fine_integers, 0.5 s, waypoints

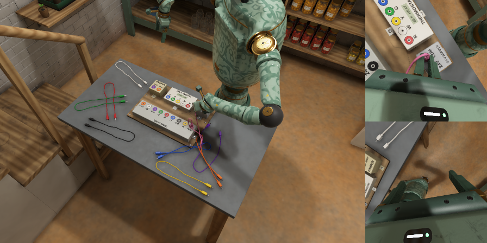R 387 -312 198, 21 -1 -98, -1 -100 1, 110. L 319 188 78, -5 -57 -82, -100 8 0, 11. Base. Camera 705 1003 1195, -19 -55 -81, -94 33 0
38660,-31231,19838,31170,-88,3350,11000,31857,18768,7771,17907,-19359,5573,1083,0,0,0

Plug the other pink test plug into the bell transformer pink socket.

38645,-31247,19828,31170,-89,3353,11000,31816,18808,7922,17920,-19319,5462,2583,6,3,-1
